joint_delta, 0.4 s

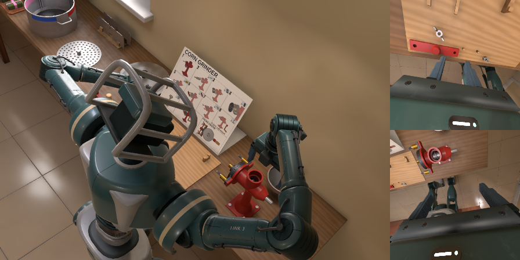R joints -15 133 42 115 136 -89 46, 340 -241 1208, 0 0 -100, 0 -100 0, 110. L joints 4 88 -25 122 85 -68 33, 314 360 883, 0 -16 -99, 2 -99 16, 44. Torso joints 424. Base. Camera -320 -521 2154, 48 43 -76, 74 -66 10

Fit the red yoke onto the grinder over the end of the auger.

L478496475481397489519500 B500500500
